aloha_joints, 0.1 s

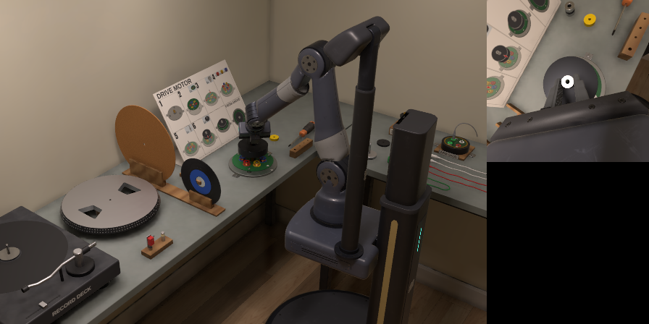R joints 5 21 112 -56 34 -87, 464 -135 105, 36 -49 -80, -80 -60 1, 23. Torso joints 428. Base. Camera -624 1637 1261, 46 -72 -51, -84 -54 0
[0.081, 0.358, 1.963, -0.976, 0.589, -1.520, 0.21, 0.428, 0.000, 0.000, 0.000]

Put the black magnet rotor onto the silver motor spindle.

[0.077, 0.368, 1.976, -1.018, 0.575, -1.466, 0.01, 0.428, 0.000, 0.000, 0.000]
